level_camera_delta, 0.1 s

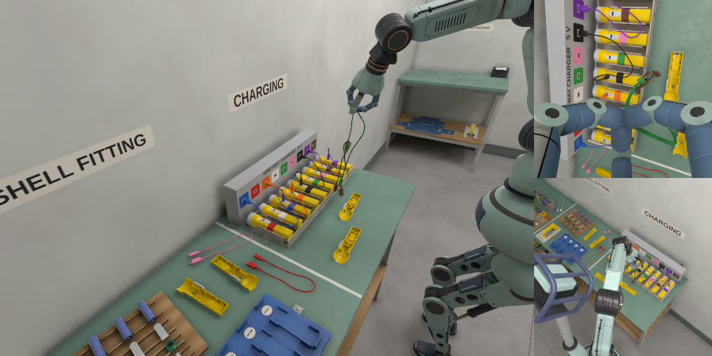R 273 312 885, -19 92 33, 43 38 -82, 0, tips 0 -5 133, 7 3 131, -7 2 131. Base. Camera 679, -2 53 85, 100 4 0

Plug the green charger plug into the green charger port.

R538494519500500499500t500509492i488495491m513494490 B500500500
